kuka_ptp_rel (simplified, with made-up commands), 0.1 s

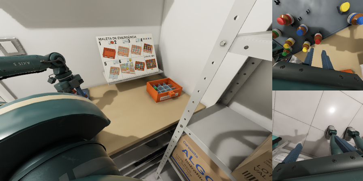R joints -59 4 9 82 -158 26 -39, -104 -301 478, -1 0 -100, -31 95 0, 110. L joints 67 133 -80 109 -61 78 -91, 160 554 969, 13 -25 -96, 90 44 0, 27. Torso joints 368. Base. Head 46 35. Camera 91 63 1313, 57 58 -58, 72 -70 0

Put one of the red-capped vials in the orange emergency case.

L: PTP_REL {A1 0.08, A2 -0.03, A3 -0.57, A4 0.08, A5 -0.16, A6 -0.56, A7 0.11}
